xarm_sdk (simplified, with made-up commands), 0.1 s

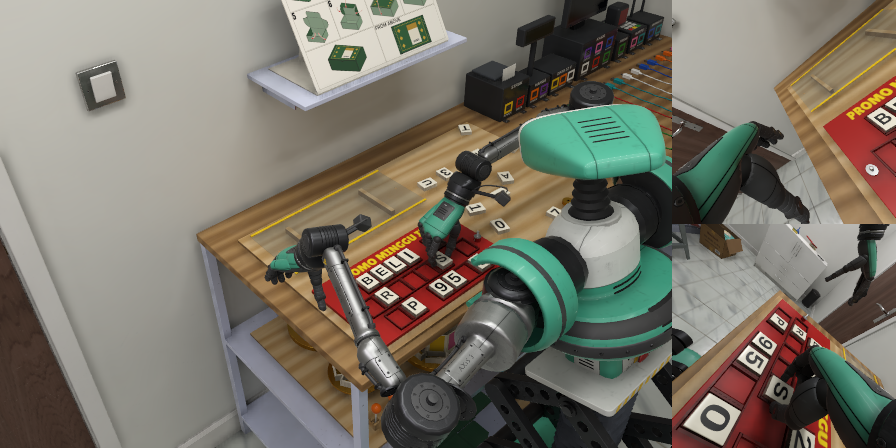R 379 59 880, 1 1 -100, -1 100 1, 20, tips 15 22 124, 15 69 125, 7 45 63, -10 42 56, -22 42 51. L 419 414 981, -1 0 -100, -100 0 1, 96, tips 15 12 123, 21 -106 124, 4 -106 125, -13 -107 122, -28 -104 102. Base. Camera -390 949 1898, 62 -48 -62, -64 -77 -5
right.set_servo_cartesian([378.6, 59.1, 879.6, 179.6, 0.3, -179.2])
right.set_gripper_position(174)
right.move_thumb(14.8, 22.3, 124.5)
right.move_index(14.9, 68.6, 125.2)
right.move_middle(6.7, 45.2, 62.8)
right.move_ring(-10.2, 41.5, 56.3)
right.move_little(-21.9, 41.7, 51.2)
left.set_servo_cartesian([419.4, 413.9, 981.1, 179.6, 0.3, -90.3])
left.set_gripper_position(850)
left.move_thumb(15.1, 12.0, 123.1)
left.move_index(21.1, -105.7, 124.2)
left.move_middle(4.0, -106.2, 125.3)
left.move_ring(-12.5, -106.9, 121.6)
left.move_little(-28.1, -104.4, 102.2)
base.move(0.0, 0.0, 0.0)

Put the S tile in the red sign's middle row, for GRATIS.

right.set_servo_cartesian([378.7, 59.2, 879.6, 179.8, 0.4, -179.3])
right.set_gripper_position(220)
right.move_thumb(15.7, 19.6, 124.5)
right.move_index(14.9, 74.2, 124.7)
right.move_middle(6.8, 45.3, 62.8)
right.move_ring(-10.4, 41.1, 56.2)
right.move_little(-21.3, 41.2, 51.5)
left.set_servo_cartesian([419.4, 413.9, 981.3, 179.6, 0.3, -90.3])
base.move(0.0, 0.1, 0.0)
